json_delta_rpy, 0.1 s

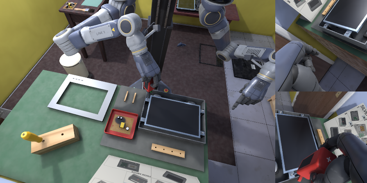R 400 -55 1087, 0 2 -100, 77 64 1, 35, tips 17 20 124, 23 71 125, 6 71 125, -10 43 55, -22 42 51. L 404 390 975, 0 0 -100, -83 56 0, 72, tips 15 13 123, 15 -106 124, 6 -44 75, -10 -40 66, -21 -39 60. Base. Camera 760 -86 1576, -52 -3 -86, -8 100 1

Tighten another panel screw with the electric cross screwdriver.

{"right": {"position": {"x": 3.6, "y": 18.7, "z": 2.1}, "rotation": {"roll": 0.1, "pitch": 0.0, "yaw": -1.5}, "grip": 0.21}, "left": {"position": {"x": 0.1, "y": -0.4, "z": 0.1}}}
